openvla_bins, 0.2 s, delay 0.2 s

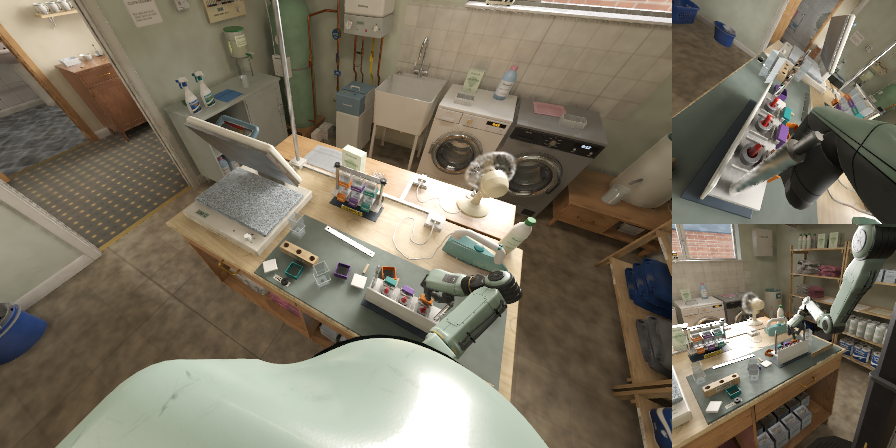R 337 263 850, -1 62 78, -77 -50 39, 0, tips 27 53 96, 23 56 149, 8 52 90, -14 49 80. Base. Camera 944, 0 -63 -77

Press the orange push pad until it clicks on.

128 127 126 128 128 128 0 128 128 128 128 128 128 128 128 128 128 128 128 128 128 128
